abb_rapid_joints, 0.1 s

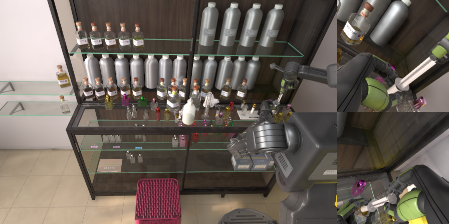R joints 96 23 -94 83 59 -98 103, 594 -149 201, 1 0 -100, 70 -71 0, 11, tips 16 33 125, 24 59 126, 6 59 126, -10 40 64, -21 39 58. L joints 33 1 -51 76 -21 -25 129, 595 -143 94, 36 -90 -24, -93 -37 0, 15, tips 15 -31 124, 24 -60 126, 7 -60 125, -10 -43 56, -22 -41 51. Torso joints 435. Base. Camera -468 614 913, 77 -5 -64, -4 -100 3
T_ROB_R: MoveAbsJ [95.6,23.3,-94.0,82.7,58.9,-97.7,102.8], vmax, fine, tool0;
T_ROB_R: g_MoveTo 11.3;
T_ROB_R: Set_thumb [15.6,33.1,124.7];
T_ROB_R: Set_index [24.4,59.5,126.2];
T_ROB_R: Set_middle [6.3,59.3,125.8];
T_ROB_R: Set_ring [-9.6,40.3,64.5];
T_ROB_R: Set_little [-21.2,39.1,58.4];
T_ROB_L: MoveAbsJ [32.9,1.4,-50.9,75.8,-20.7,-25.1,128.7], vmax, fine, tool0;
T_ROB_L: g_MoveTo 14.7;
T_ROB_L: Set_thumb [15.0,-30.6,124.3];
T_ROB_L: Set_index [24.0,-60.3,125.7];
T_ROB_L: Set_middle [6.8,-60.2,125.3];
T_ROB_L: Set_ring [-10.0,-43.1,56.1];
T_ROB_L: Set_little [-21.8,-41.3,50.8];
Set_torso [434.8];
Set_base [0.0,0.0,0.0];

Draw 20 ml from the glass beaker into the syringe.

T_ROB_R: MoveAbsJ [95.7,23.2,-93.9,82.6,59.0,-97.7,102.7], vmax, fine, tool0;
T_ROB_R: g_MoveTo 19.9;
T_ROB_R: Set_thumb [15.6,27.0,124.7];
T_ROB_R: Set_index [24.4,66.6,126.2];
T_ROB_R: Set_middle [6.3,65.9,125.8];
T_ROB_R: Set_little [-20.8,39.1,58.0];
T_ROB_L: MoveAbsJ [32.8,1.4,-50.8,75.7,-20.8,-25.0,128.7], vmax, fine, tool0;
T_ROB_L: g_MoveTo 0.4;
T_ROB_L: Set_thumb [17.6,-53.6,116.4];
T_ROB_L: Set_index [21.7,-48.2,121.5];
T_ROB_L: Set_middle [6.2,-50.9,121.3];
T_ROB_L: Set_ring [-10.2,-42.9,55.9];
T_ROB_L: Set_little [-21.4,-41.3,50.7];
Set_base [-0.1,0.2,0.0];
